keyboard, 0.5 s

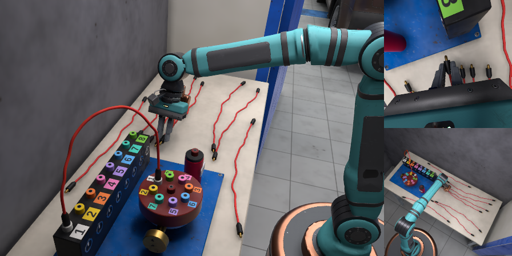R -44 635 875, -11 96 -26, -93 -1 36, 14. Base. Camera 704, 4 56 83, 100 -7 0

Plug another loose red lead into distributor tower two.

> d15 r43 s42 i13 q15 l3 x14
